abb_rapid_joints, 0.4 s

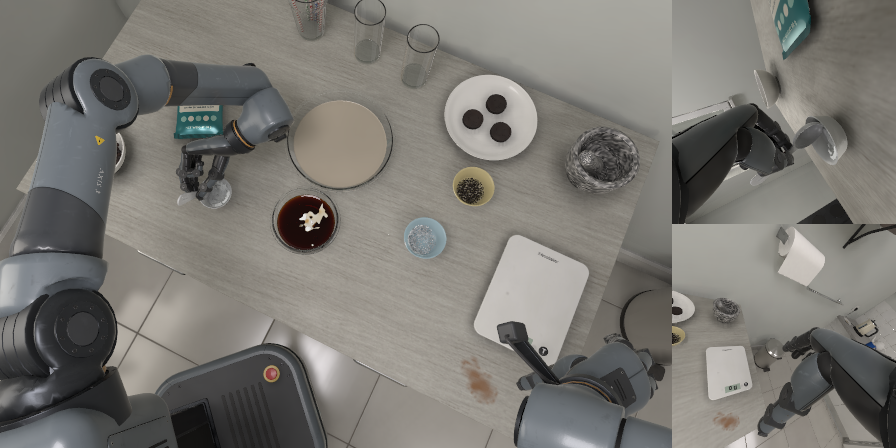R joints 92 45 -67 84 -113 80 -121, 618 4 406, 0 0 -100, 100 0 0, 96, tips 17 -13 122, 29 106 123, 6 107 125, -18 107 121. L joints 33 83 -86 67 -78 102 -86, 192 494 78, -59 -65 -47, 70 -70 9, 0, tips 17 -40 124, 24 -55 125, 6 -53 123, -14 -43 57. Torso joints 716. Camera 364 108 1053, 6 23 -97, 95 -32 -1
T_ROB_R: MoveAbsJ [91.6,45.1,-66.6,84.1,-113.1,80.1,-120.9], vmax, fine, tool0;
T_ROB_R: g_MoveTo 96.0;
T_ROB_R: Set_thumb [16.8,-12.7,121.9];
T_ROB_R: Set_index [29.1,106.0,123.5];
T_ROB_R: Set_middle [5.6,107.0,124.6];
T_ROB_R: Set_ring [-18.0,106.8,121.1];
T_ROB_L: MoveAbsJ [32.9,83.0,-86.5,67.0,-78.0,102.3,-85.7], vmax, fine, tool0;
T_ROB_L: g_MoveTo 0.0;
T_ROB_L: Set_thumb [17.0,-39.7,123.7];
T_ROB_L: Set_index [24.2,-55.3,124.5];
T_ROB_L: Set_middle [5.6,-53.3,123.4];
T_ROB_L: Set_ring [-13.5,-42.6,56.9];
Set_torso [715.9];

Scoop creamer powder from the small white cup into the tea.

T_ROB_L: MoveAbsJ [33.4,81.1,-86.3,65.8,-78.1,102.8,-84.9], vmax, fine, tool0;
T_ROB_L: Set_thumb [18.7,-51.8,119.1];
T_ROB_L: Set_index [24.3,-49.4,122.0];
T_ROB_L: Set_middle [5.6,-47.1,120.2];
T_ROB_L: Set_ring [-13.4,-42.4,57.3];
